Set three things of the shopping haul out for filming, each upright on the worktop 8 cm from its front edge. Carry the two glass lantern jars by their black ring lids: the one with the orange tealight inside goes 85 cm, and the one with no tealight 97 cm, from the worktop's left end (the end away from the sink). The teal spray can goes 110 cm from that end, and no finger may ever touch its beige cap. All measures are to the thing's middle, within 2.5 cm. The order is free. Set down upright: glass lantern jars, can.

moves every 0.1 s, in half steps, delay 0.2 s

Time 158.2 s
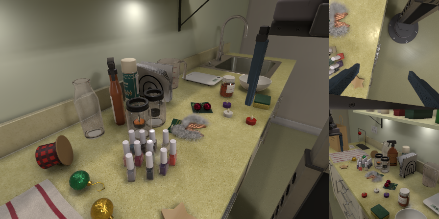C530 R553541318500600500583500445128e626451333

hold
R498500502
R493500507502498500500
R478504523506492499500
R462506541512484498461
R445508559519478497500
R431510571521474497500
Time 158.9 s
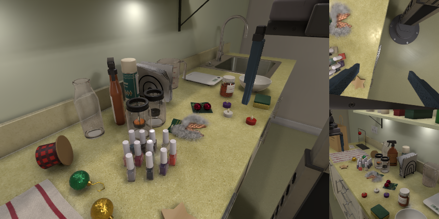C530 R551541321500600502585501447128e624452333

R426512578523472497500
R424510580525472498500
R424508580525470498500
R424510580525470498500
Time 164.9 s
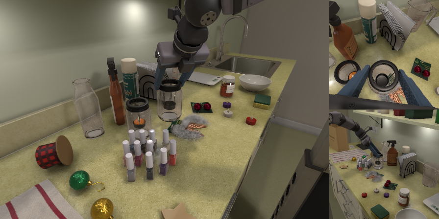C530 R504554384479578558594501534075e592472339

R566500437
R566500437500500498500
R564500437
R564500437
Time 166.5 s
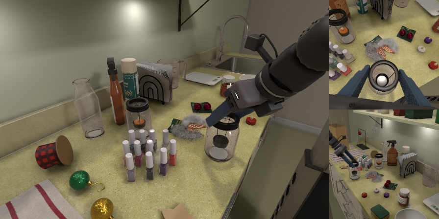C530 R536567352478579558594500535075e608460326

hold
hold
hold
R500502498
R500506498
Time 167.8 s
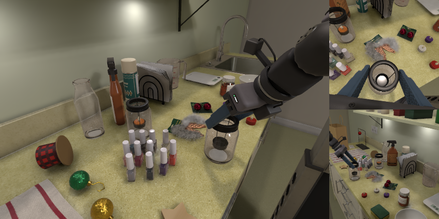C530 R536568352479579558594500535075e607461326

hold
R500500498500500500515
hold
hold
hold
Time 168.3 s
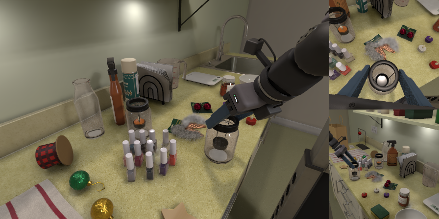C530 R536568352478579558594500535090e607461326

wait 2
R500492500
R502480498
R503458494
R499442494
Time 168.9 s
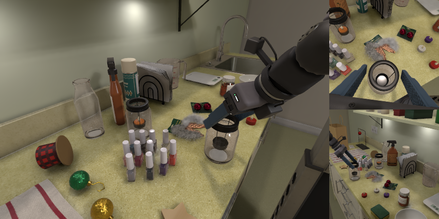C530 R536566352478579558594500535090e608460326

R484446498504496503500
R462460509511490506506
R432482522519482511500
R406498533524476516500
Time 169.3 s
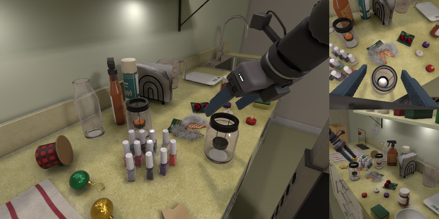C530 R534556351476577559593501537090e612458327

R394506537529474520500
R387506538531472523500
R385508538529470520500
R388506536529470520500
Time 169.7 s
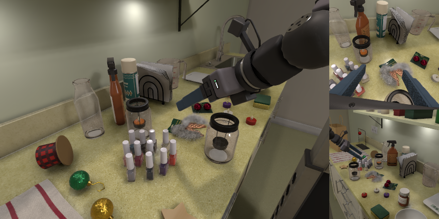C530 R512555360454559567584503554096e601465325

R400506532527474520500
R416504524522478517500
R443502516515484510500
R470502510507490505500
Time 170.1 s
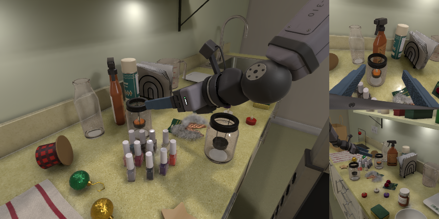C530 R490556366436539566572501569096e590475327

R490502503503496505500
R498500500
hold
hold
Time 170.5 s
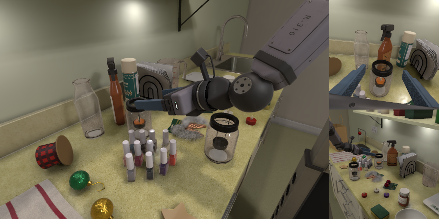C530 R487557368432534565569500572096e588477328

R495504505
R486512512
R472524522
R461530533
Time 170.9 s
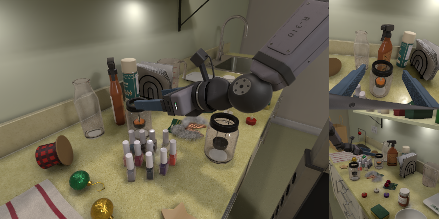C530 R486557368432534565569500572096e587478328

R459530534
R463526533
R470520526
R474514523
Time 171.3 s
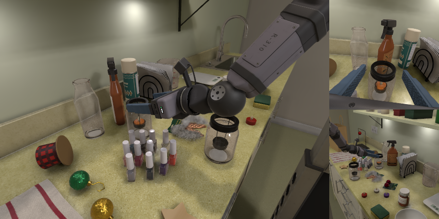C530 R478563375432534565569500572096e582485331

R479512519
R481510517
R488506510
R493502505
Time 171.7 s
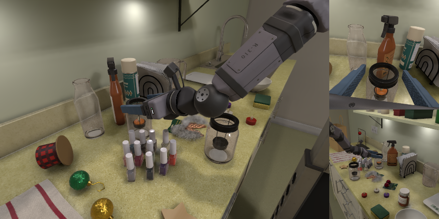C530 R473567380432534565569500572096e579491334

hold
hold
R500500498500500500460
R500500498500500500460
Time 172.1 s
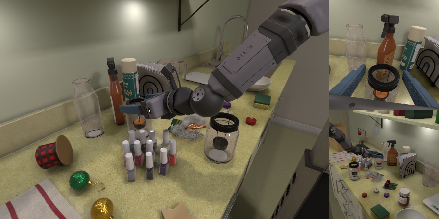C530 R471567381432534565569500572096e578493335

R500500500500500500460
R500500500500500500490
R500500500500500500490
R500500500500500500490
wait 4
R500492500
R500482500
R500456500
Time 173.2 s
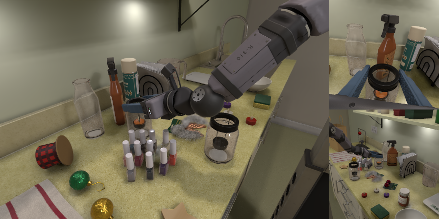C530 R471567381432534565569500572074e578493335

R502434500
R504416499
R507412497
R514418484
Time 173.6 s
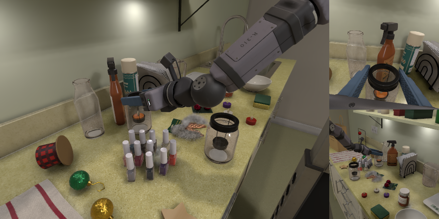C530 R472557381432534565569500572074e582485335

R527432468
R547454444
R561476426
R571492417
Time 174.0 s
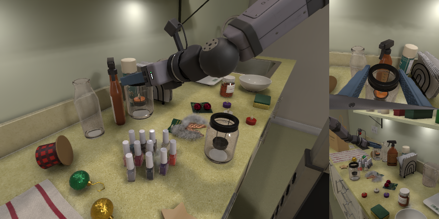C530 R476541376432534565569500572074e590474332

R573498416
R573500416
R573500416
R573500416
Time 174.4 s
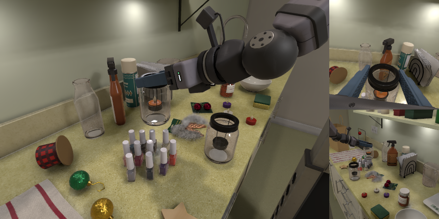C530 R491539358432534565569500572074e599467324

R573502416
R571506417
R564516424
R547538444
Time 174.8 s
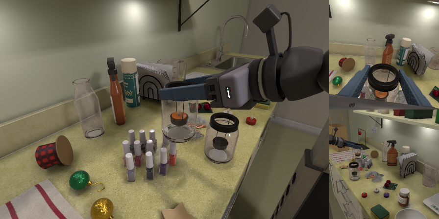C530 R506540340432534565569500572074e607463316

R527558466
R512572486
R505578497
R502574498
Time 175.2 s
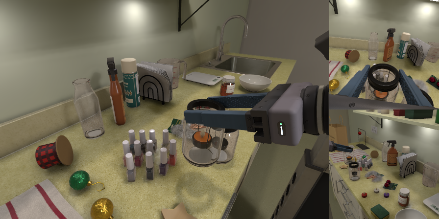C530 R515549329432534565569501572074e605468309

R500564498
R500542500
R500522500
R502506500
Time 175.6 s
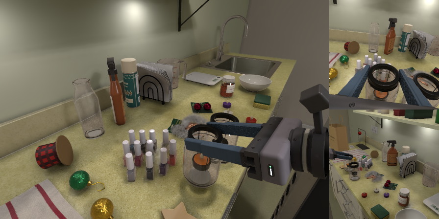C530 R515563329432534565569500572074e599475305

hold
hold
hold
R500502500
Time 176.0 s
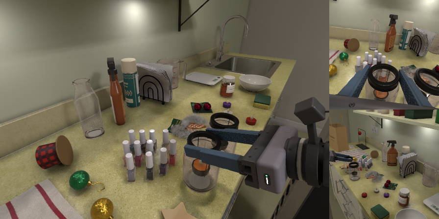C530 R515566329432534565569500572074e598476305

R500506500
R500510500
R500510500
R500510500
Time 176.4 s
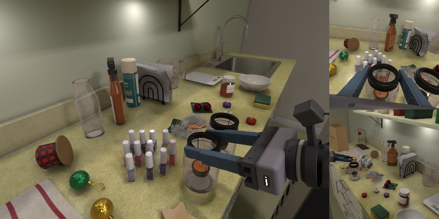C530 R515567329432534565569500572074e597477304

R500498500
hold
hold
hold
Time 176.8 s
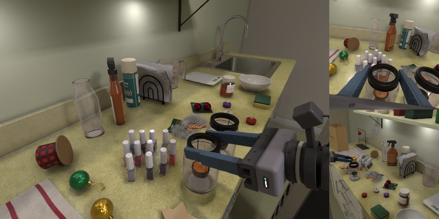C530 R515567329432534565569500572074e597477304

R502498500
hold
R500500500500500500516
hold
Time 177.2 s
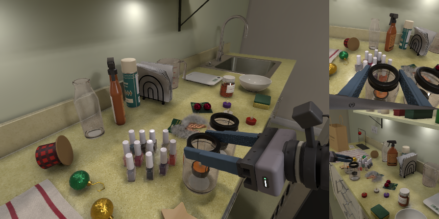C530 R515567329432534565569500572074e597477304

hold
hold
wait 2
R502490500
R502478498
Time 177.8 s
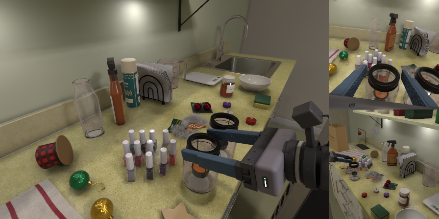C530 R515567329432534565569500572090e597477304

R502454498
R504436499
R499432506
R493442517502500500500
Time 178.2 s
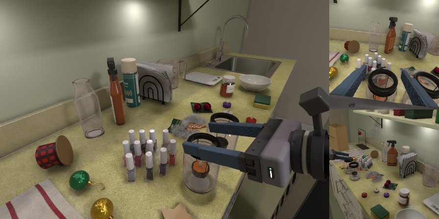C530 R516558329432534565569500572090e602471307

R480464540504498503500
R465484562503498505500
R454494580503496505500
R450496590505496507489
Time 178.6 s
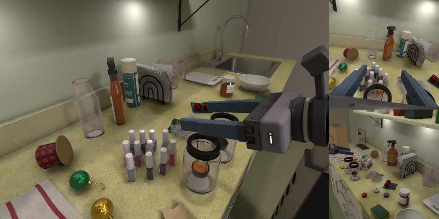C530 R512549337431532565568500573090e603467313

R450498594505496507500
R448498591505494507500
R448498593505494507500
R448498593505494507500
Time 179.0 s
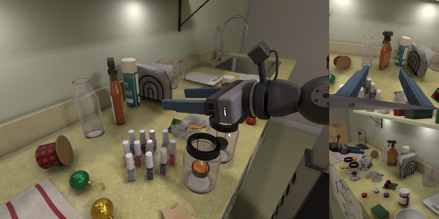C530 R501549356428527564566500575079e597469323

R446496593505494505500
R446496591503494505500
R448498593503496507500
R448498593505496507500
